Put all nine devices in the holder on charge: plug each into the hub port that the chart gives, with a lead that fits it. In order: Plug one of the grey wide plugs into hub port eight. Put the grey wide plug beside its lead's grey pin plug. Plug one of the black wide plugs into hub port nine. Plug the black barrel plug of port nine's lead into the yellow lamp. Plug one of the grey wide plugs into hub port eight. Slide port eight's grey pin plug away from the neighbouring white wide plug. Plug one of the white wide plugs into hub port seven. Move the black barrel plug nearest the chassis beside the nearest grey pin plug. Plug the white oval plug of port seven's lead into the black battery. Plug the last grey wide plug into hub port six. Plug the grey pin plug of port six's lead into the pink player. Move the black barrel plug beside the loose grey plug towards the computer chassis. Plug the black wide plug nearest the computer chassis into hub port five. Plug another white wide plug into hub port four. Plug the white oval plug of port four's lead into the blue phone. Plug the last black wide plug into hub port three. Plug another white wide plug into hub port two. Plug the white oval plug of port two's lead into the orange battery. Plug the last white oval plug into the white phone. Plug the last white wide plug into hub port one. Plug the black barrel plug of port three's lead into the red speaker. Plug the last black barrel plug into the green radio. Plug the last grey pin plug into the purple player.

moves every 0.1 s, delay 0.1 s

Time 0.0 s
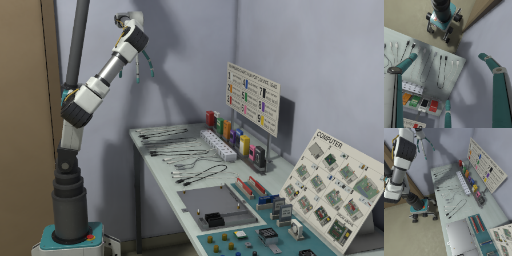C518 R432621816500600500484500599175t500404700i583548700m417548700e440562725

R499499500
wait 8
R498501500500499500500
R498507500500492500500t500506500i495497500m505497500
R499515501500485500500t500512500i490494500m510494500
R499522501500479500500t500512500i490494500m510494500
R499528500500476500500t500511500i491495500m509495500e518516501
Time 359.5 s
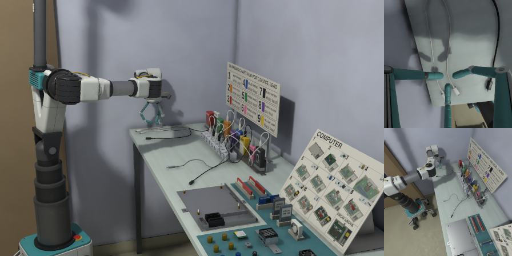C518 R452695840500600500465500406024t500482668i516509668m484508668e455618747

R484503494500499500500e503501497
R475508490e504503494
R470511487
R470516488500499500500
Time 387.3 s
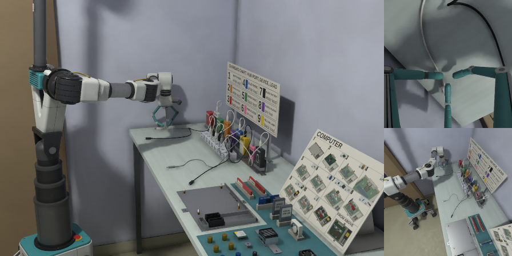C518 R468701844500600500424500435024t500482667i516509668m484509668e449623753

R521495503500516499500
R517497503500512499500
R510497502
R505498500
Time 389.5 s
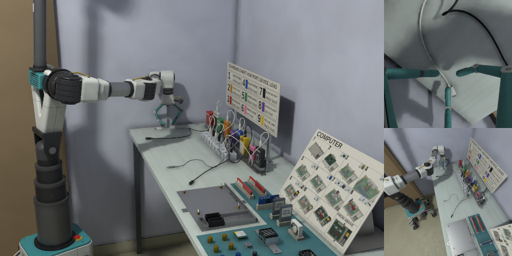C518 R469700845500600500418500443047t500470669i525515669m474515670e447621755

R460504503500488500500
R463507504
R472511504
R480514504
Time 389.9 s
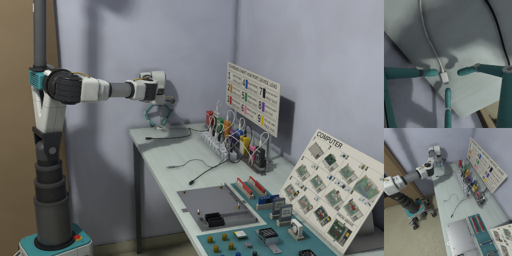C518 R457701846501600500427501432050t500469669i527515670m473516669e448623754

R488514503
R493513502
R497508501500499500500
hold
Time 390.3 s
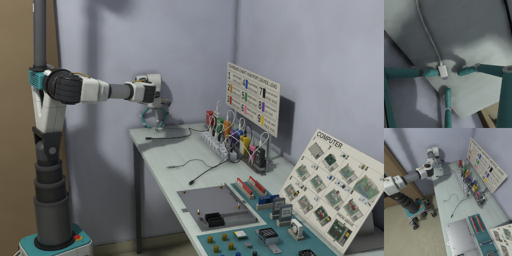C518 R452706847500600500427500431050t500469669i527515670m473516669e446625755

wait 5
R499500500
hold
hold
R500500497
R501500494
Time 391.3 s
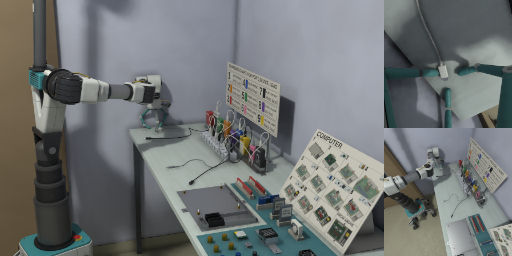C518 R452707847500600500428500431049t500469669i527515670m473516669e446626755

R502500490t500500501
R503500488
R503500487
R503500487
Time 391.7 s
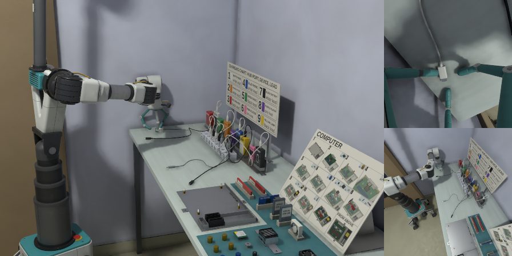C518 R453707845501600500428501431049t500469669i527515670m473516669e448626752

R502500488
R502500490
R501496494t500499501
R502491497
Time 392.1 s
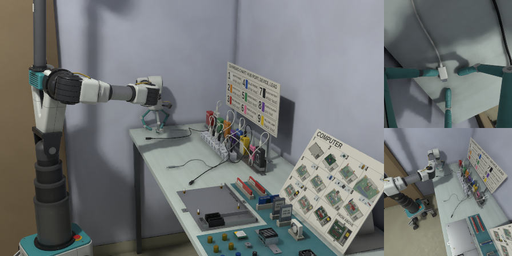C518 R454707841501600500428501431049t500469670i527515670m473516669e452627749

R505484499t500499500
R508481500t500500499
R508484500
hold
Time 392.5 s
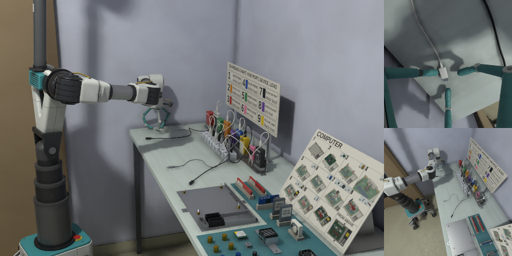C518 R456703840500600500428500431050t500468670i527515670m473516669e453625748

hold
hold
hold
hold
hold
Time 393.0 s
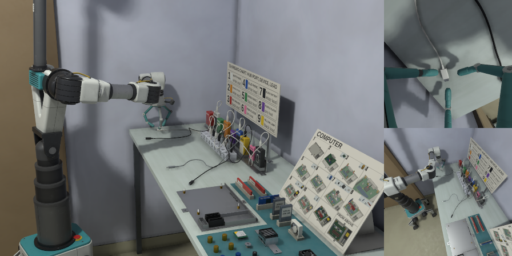C518 R457701840500600500428500431050t500468670i527515670m473516669e453624748

R508494499500507500500t500506498i496498498m505497498
R518489498500514500500t500512498i491495498m510494498
R526486498500520500500i490495498
R528488497500523500500i495497499m505497499e500491503
R527490497500523500500t500501500
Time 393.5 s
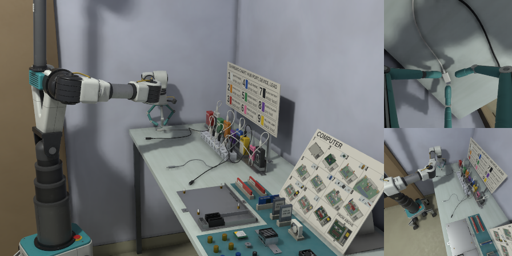C518 R462699840500600500420500440031t500479668i519511668m481511668e453623748

R526492497500521500500t500503498i497498498m504498498
R522494497500517500500t500502500i498499500m502499500
R517496498500512500500t500502499i498499499m502499499
R510497498500507499500t500504499i496498499m504498499
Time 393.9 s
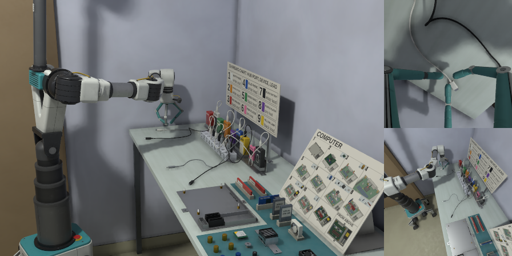C518 R471696839500600500408500461023t500482666i516509666m485509666e453621748

R504498499t500500501i500500501m500500501
hold
hold
Rt500499500
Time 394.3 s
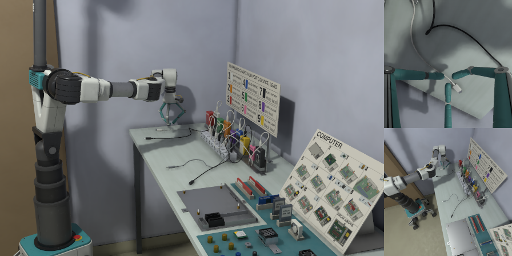C518 R474696839500600500406500466021t500483667i515509667m486508667e453620748

Rm499500500
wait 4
R498498500
hold
hold
R493501503
R486504506
R479508509500499500500
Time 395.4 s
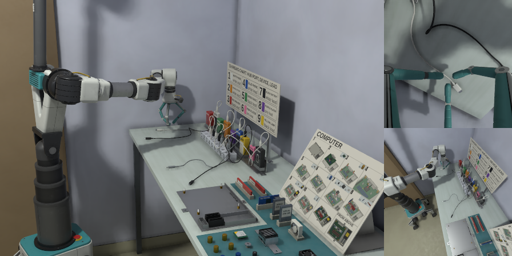C518 R473696839500600500406500466023t500482667i515509668m484509667e453620748

R475512511
R477516510500499500500
R481519509
R487519506
